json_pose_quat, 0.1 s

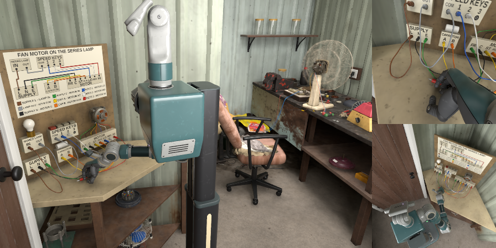R 332 -410 806, 40 18 -90, 42 -91 1, 12, tips 17 30 106, 17 69 110, 6 44 74, -10 40 66, -21 39 59. Base. Camera 248 788 1520, -31 -88 -35, -94 34 0
{"arm": {"position": [0.332, -0.410, 0.806], "rotation": [0.045, -0.952, -0.208, -0.221], "gripper": 0.012, "thumb": [0.017, 0.030, 0.106], "index": [0.017, 0.069, 0.110], "middle": [0.006, 0.044, 0.074], "ring": [-0.010, 0.040, 0.066], "little": [-0.021, 0.039, 0.059]}, "base": [0.000, 0.000, 0.000]}

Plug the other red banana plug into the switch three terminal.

{"arm": {"position": [0.332, -0.409, 0.809], "rotation": [0.048, -0.952, -0.206, -0.220], "gripper": 0.011, "index": [0.017, 0.067, 0.109], "middle": [0.006, 0.044, 0.075], "little": [-0.021, 0.040, 0.059]}}
